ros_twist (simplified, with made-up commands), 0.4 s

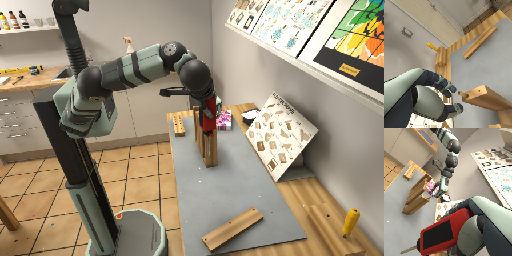R 513 -353 473, 4 14 -99, 34 93 15, 25, tips -17 18 97, 17 51 103, 6 61 105, -12 60 102. L 584 -54 289, 0 0 -100, -54 84 1, 21, tips 13 -23 105, 20 -56 106, 6 -56 105, -8 -34 55. Base. Camera 447 -993 816, 4 85 -53, 99 -8 -7

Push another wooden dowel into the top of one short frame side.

right_twist: {linear: {x: 0.000, y: 0.000, z: 0.000}, angular: {x: 0.00, y: 0.00, z: 0.00}}
right_gripper: {position: 0.010}
right_thumb: {thumb_x: 0.000, thumb_y: 0.000, thumb_z: 0.000}
right_index: {index_x: 0.000, index_y: 0.000, index_z: 0.000}
right_middle: {middle_x: 0.000, middle_y: 0.000, middle_z: 0.000}
right_ring: {ring_x: 0.000, ring_y: 0.000, ring_z: 0.000}
left_twist: {linear: {x: -0.001, y: 0.007, z: -0.025}, angular: {x: 0.00, y: 0.00, z: 0.00}}
left_gripper: {position: 0.021}
left_thumb: {thumb_x: 0.000, thumb_y: 0.000, thumb_z: 0.000}
left_index: {index_x: 0.000, index_y: 0.000, index_z: 0.000}
left_middle: {middle_x: 0.000, middle_y: 0.000, middle_z: 0.000}
left_ring: {ring_x: 0.000, ring_y: 0.000, ring_z: 0.000}
cmd_vel: {linear: {x: 0.000, y: 0.000}, angular: {z: 0.000}}
